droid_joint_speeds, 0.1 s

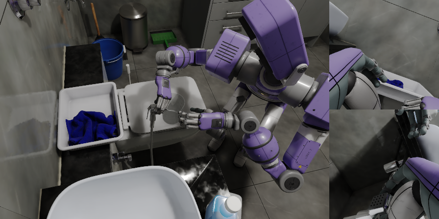R joints 6 34 60 141 92 -68 -60, 402 -348 665, 56 -9 -83, 55 79 29, 30, tips 15 24 124, 20 69 125, 4 68 125, -13 68 121. L joints 81 12 -63 137 7 -58 89, 405 -204 765, -4 -91 -41, -89 22 -40, 58, tips 15 -10 124, 21 -83 126, 4 -83 125, -12 -84 122. Torso joints 103. Camera 871 -15 1466, -49 -31 -81, -58 82 4

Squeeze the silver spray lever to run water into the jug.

[-0.10, -0.23, 0.34, -0.26, 0.85, -0.50, -1.11, 0.85, 0.000, 0.000, 0.000, 0.000, 0.000, 0.000, 0.000, 0.000, 0.000, 0.000, 0.000, 0.000, -0.37, -0.04, -0.33, -0.38, -0.45, 0.72, -0.04, 0.39, 0.000, 0.000, 0.000, 0.000, 0.000, 0.000, 0.000, 0.000, 0.000, 0.000, 0.000, 0.000, -0.004]
